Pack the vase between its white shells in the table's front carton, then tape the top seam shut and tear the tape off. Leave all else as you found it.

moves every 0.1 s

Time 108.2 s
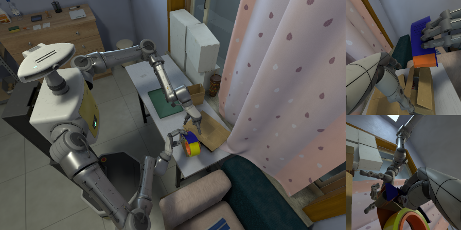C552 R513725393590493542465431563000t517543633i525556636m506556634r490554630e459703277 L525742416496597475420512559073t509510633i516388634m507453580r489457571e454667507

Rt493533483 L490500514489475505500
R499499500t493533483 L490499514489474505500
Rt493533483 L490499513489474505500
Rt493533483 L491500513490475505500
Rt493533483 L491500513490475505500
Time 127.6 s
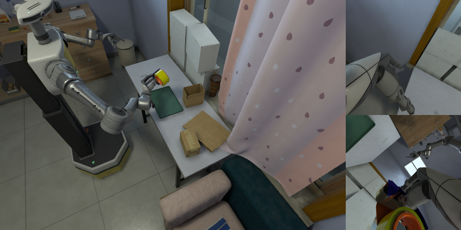C552 R464716503562473574427514567000t518544633i525560637m505555633r489551629e430674380 L375731631575557467460500408074t509511633i517388634m507453580r490457571e240695613

R500494517501487477500t505534482m501488492e516504523
R500495516500487477500t505534482e516498523
R500495516499487477500t504534482m502487492e516496524
R501495515497487477500t504534482m503487492r500499500
R502495515496487477500t504534482m502488492
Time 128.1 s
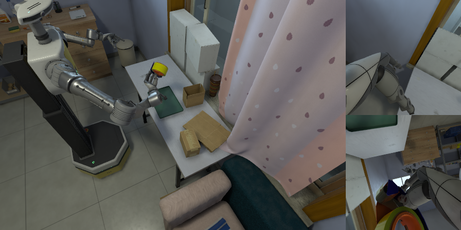C552 R463713513521453586426550546000t518544633i525560637m505554632r489550629e438674391 L375731631575557467460500408074t509511633i517388634m507453580r490457571e240695613

R501496515496487477500t504534482m501489494r500498499
R501496515496487477500t504534482m499491495r500497498
R501496515495487478500t504534482i495474487m498492496
R502496515493487478500t504534482e515481530
R501497516492487478500t504534482m499489494e514478531
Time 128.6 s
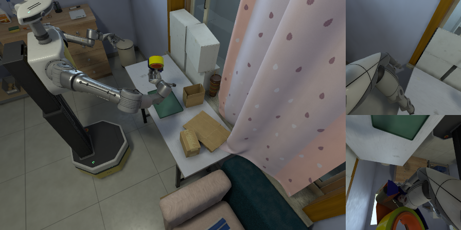C552 R462712521484458589442577526000t518544633i525560637m507555633r489550629e445667404 L375731631575557467460500408074t509511633i517388634m507453580r490457571e240695612

R500497516492487478500t504534482m498490494e512478530
R500497515491487479500t504534482e509477530
R500497515491487479500t504534482m500488493e508475530
R500498516490487479500t504534482m501488492
R500499516489487479500t504534482m501488493
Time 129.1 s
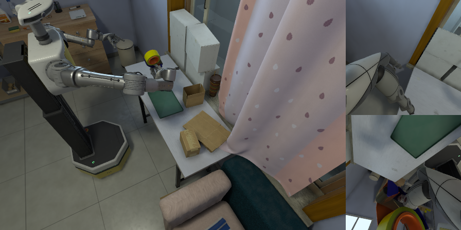C552 R461713530448489585479598500000t518544633i525559637m506555633r489551629e449654420 L375731631575557467460500408074t509511633i517388634m507453580r490457571e240695613

R499499516489488479500t504534482m500489494
R498500516489488479500t504534482
R498501516488488479500t504534482
R498501516488488480500t504534481i495476488m497493496e497470541
R497502516488488480500t504535481
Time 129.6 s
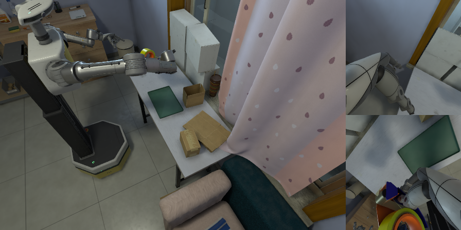C552 R461716538433529568519596479000t518544633i525558636m509556633r489551629e449639439 L375731631575557467460500408074t509511633i517388634m507453580r490457571e240695613

R497503517488488479500t504535481i495476488m497492495
R496504516488489479500t504535482i494476488m498490495
R496504516488489479500t504535481m498489494r500493497e489481541
R496505516488489479500t504535481e489488541
R495507516488489479500t504535481i496477489e488492541
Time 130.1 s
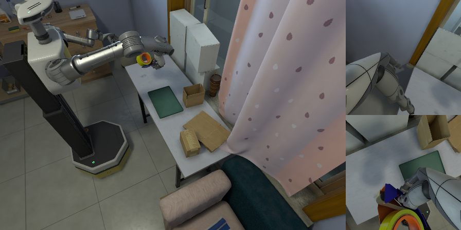C552 R460720546438563546556577469000t517543633i525558636m507556633r488552630e444627460 L375732632575557467460500408074t509511633i517388634m507453580r490457571e240695612

R494508516488489479500t504535481r501494497e487495540
R494508516489489479500t504535481e484494542
R494509516489489479500t504535481i497477490e481495543
R493510516490489478500t504535481r500496498e479497544
R493511516490489478500t504535481i497477489e479502542
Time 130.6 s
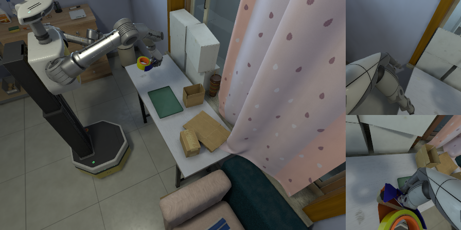C552 R459727555466593517589537473000t517543634i525558637m506555633r489550629e435623481 L375732632575557467460500408074t509511633i517388634m507453580r490457571e240695613

R492513516491488478500t504536481i495476488e479507541
R492519516492489480500t504536480i496477488e479514540
R492531513493491482500t504536480i496477489e486529535
R494542509495493487500t504536480e496542525
R496549504498496493500t504536480i496478489r501495497e507553511
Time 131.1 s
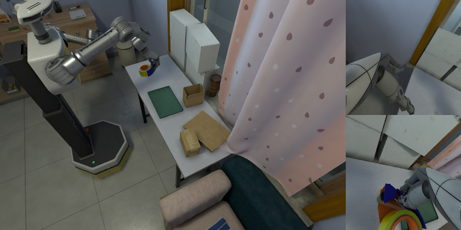C552 R457740563498600500599502488000t517543634i524558636m506555633r489550629e427633499 L375732632575557467460500408074t509511633i517388634m507453580r490457571e240695613

R498551499t504536480i496477489e512557501
R498550497t504536480r500495497e508552500
R498543497t504537480r499496498e501542505
R497533498t504536480i496478489e498531505
R497525498t504536480e497523504
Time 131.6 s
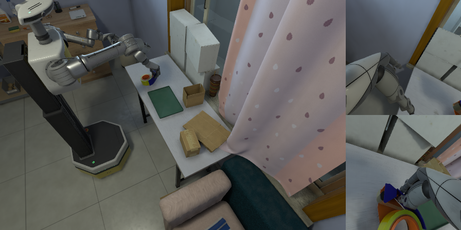C552 R457764563501600499599499489000t517543634i524558636m506555633r488550629e429656501 L375731632575557467460500408074t509511633i517388634m507453580r490457571e240695613

R498518498t504537480r501495497e498520503
R499516497t504537480i495478489r501494497e501521498
R499515498t505537480e502521495
R499511498t502522491i497487495m500495497r500497498
R498506498t500502500i499499500m500499500r500499500
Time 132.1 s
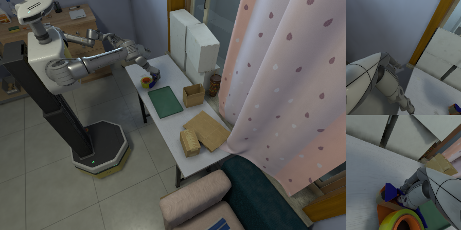C552 R457773563500600500599500489000t517543634i526558636m507555632r489551629e429665500 L375732631575557467460500408074t509511633i517388634m507453580r490457571e240695613

Rt500499500i500501500m500501500r499500500
R499499499r500501500
Rt500500499i500500499m500501499
Rt500500499i500501500m500501500r500502500
Rt499496499i500504499m500505500r500504500
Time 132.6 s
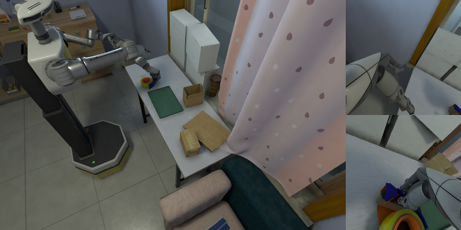C552 R457774563500600500599500489002t517540634i525560636m507557632r489552629e429666500 L375732632575557467460500408074t509511633i517388634m507453580r490457571e240695613

Rt499493500i500510499m500509502r500509500
Ri499507500m500508502r500510501
Rt499494501m500505502r500510502
Rr500507502
Ri500499500
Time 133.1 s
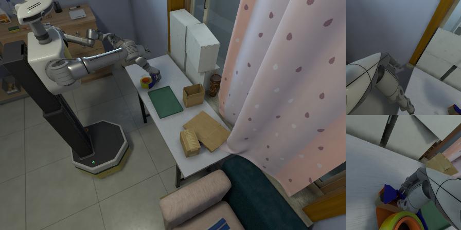C552 R457774563500600500599500489018t516533634i525568636m507566635r489566631e429665500 L375731631575557467460500408074t509511633i517388634m507453580r490457571e240695613

Rt500498501
hold
R500496499t500500501
R500488499m500501500
R499479498t500498500i500503500m500504501r500503500
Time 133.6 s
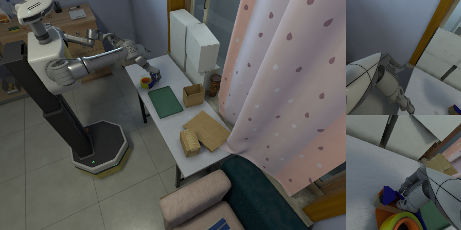C552 R457772563500600500599500489019t515532635i525567636m507567635r489568632e430664500 L375732632575557467460500408074t509511633i517388634m507453580r490457571e240695613

R497473498t499495499i500506499m500507500r500507500
R494467497t499492499i500509500m500509500r500509500
R488461495i500508500m500508500r500508500
R483457494t499496500i500505500
R480455493
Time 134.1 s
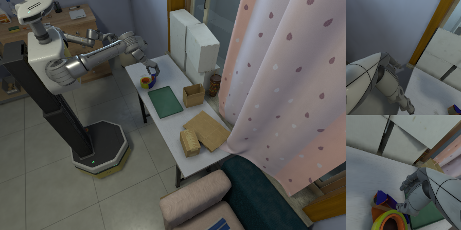C552 R452754561501600500599499489038t514524634i525578635m507578635r489578632e431648497 L375732631575557467460500409074t509511633i517388634m507453580r490457571e240695613

R480455493
R481457493
R484463494
R488472495
R492482497
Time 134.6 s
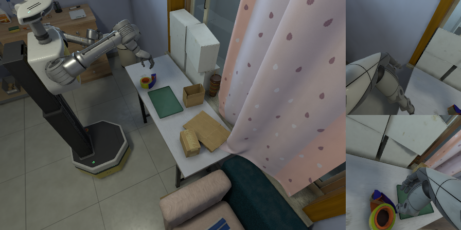C552 R443733558501600500599499489039t514523634i525578635m507578636r489579632e431631493 L375731631575557467460500409074t509511633i517388634m507453580r490457571e240695613

R496492498
hold
hold
hold
hold
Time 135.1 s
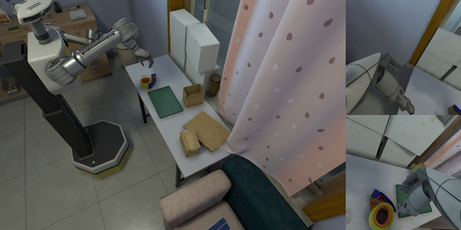C552 R442731558500600500599500489039t514523634i525578635m507578636r489579632e430629493 L375732632575557467460500408074t509511633i517388634m507453580r490457571e240695613

hold
hold
hold
hold
hold
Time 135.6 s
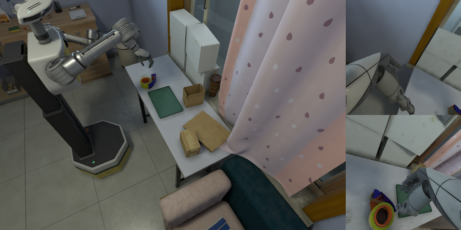C552 R442731558500600500599500489039t514523634i525578635m507578636r489579632e430629493 L375731632575557467460500408074t509511633i517388634m507453580r490457571e240695613

done
